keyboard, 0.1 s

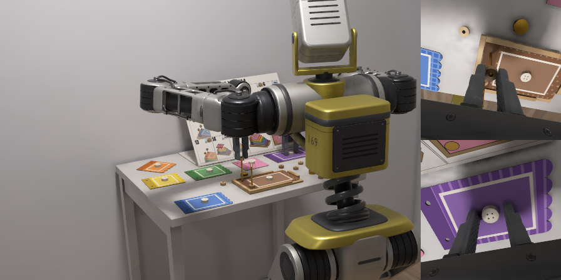R 258 638 1946, 0 100 0, 90 0 43, 34. L 67 555 1678, 0 100 0, 90 0 43, 16. Base. Camera 653, -2 29 96, 100 5 0

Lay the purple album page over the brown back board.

R> x28 L> f15 x7
